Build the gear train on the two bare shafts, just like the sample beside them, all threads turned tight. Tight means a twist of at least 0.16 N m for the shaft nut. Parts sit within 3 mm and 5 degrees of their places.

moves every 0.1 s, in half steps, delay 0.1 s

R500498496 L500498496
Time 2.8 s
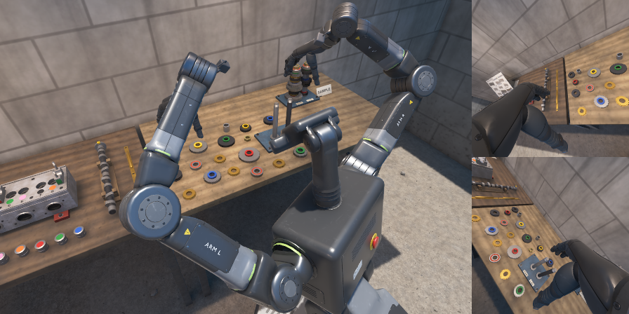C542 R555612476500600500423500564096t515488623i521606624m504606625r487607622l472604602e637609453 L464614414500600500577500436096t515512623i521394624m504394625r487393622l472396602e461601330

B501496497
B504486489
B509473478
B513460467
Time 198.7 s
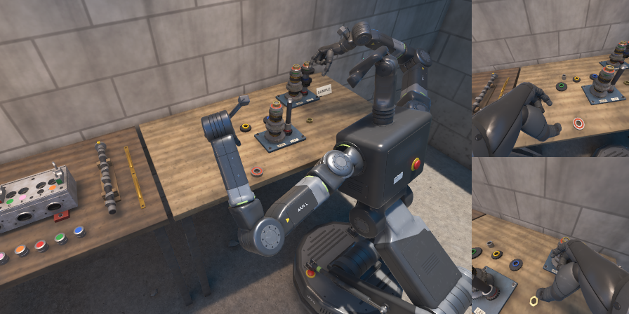C542 R587644555457586474448500586049t515503625i515590626m506543574r490540566l478539560e692639551 L495643435540587530560500420026t515482625i515425625m507457574r490460566l478461559e514659354

R407552473500486500500
R399556471500484500500
R395558469500484500500
R395558469501484502500e413506514
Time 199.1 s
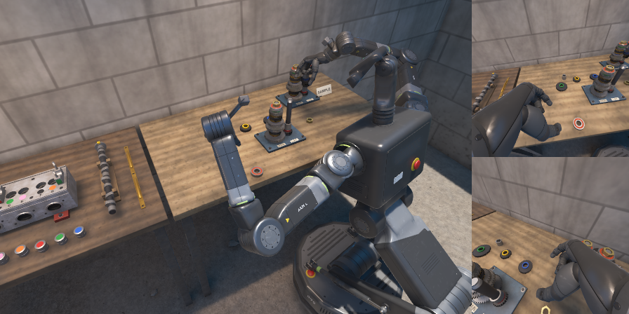C542 R568655550461587470440500580049t515503625i515590626m506543574r490540566l478539560e677640556 L495644435540587530560500420026t515482625i515425625m507457574r490460566l478461559e514659354

R397556468499484503500e410508509
R397556468501484502500
R398558469500484500500
R395558469501484502500
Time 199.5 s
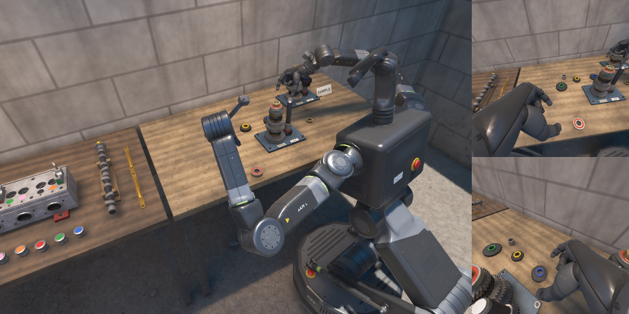C542 R548667544464587466431500573049t515503625i515590626m506543574r490540566l478539560e659643557 L495644435540587530560500420026t515482625i515425625m507457574r490460566l478461559e514659354

R396558470499486503500
R396558470501486502500
R396558470500484500500
R395558469501484502500
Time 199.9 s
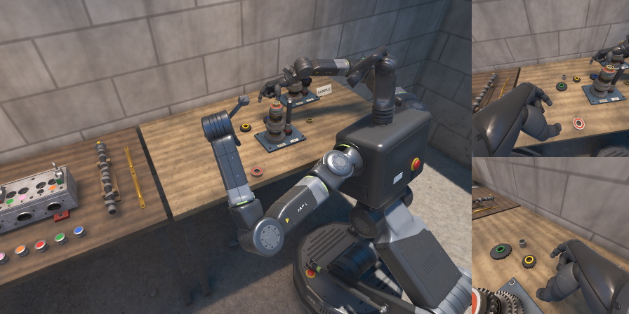C542 R527678539468587462424500565049t515503625i515590626m506543574r490540566l478539560e639649555 L495644435540587530560500420026t515482625i515425625m507457574r490460566l478461559e514659354

R399562471501486502500
R407566473501488502500
R429568480501490502500
R453564488499494503500
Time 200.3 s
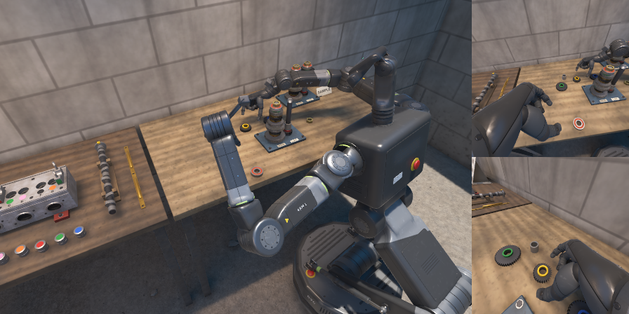C542 R509691534472587459418500558049t515503625i515590626m506543574r490540566l478539560e622656548 L495644435540587530560500420026t515482625i515425625m507457574r490460566l478461559e514659354

R481542496
R496516501
hold
hold
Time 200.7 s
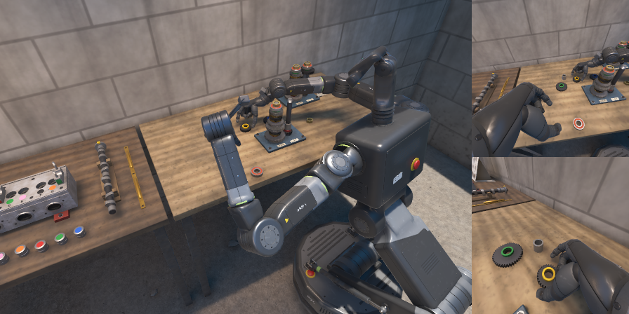C542 R506697533471586459418500557049t515503625i515590626m506543574r490540566l478539560e619660546 L495643435540587530560500420026t515482625i515425625m507457574r490460566l478461559e514659354

hold
R503512501t500503500i499497500
R503526501
R504534502t500503500i500497500
R503528501500498500500t500500499i500502500
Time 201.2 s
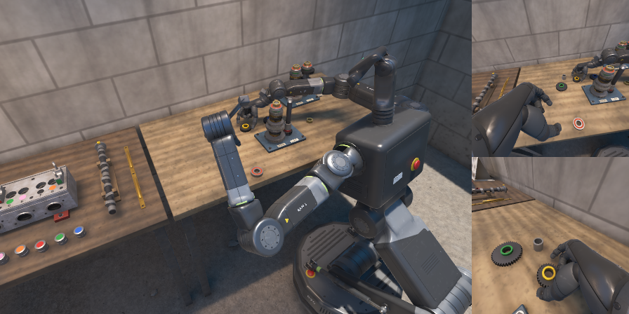C542 R506701533471586459418500557046t515505625i515588626m506543574r490540566l478539560e620662546 L495644435540587530560500420026t515482625i515425625m507457574r490460566l478461559e514659354

R504516499t501504500i501497500m500500499
Rt500501500i500499500m500501500
Rt500504500i500498500
Rt500511500i500492500m500500498r500501498l501500498
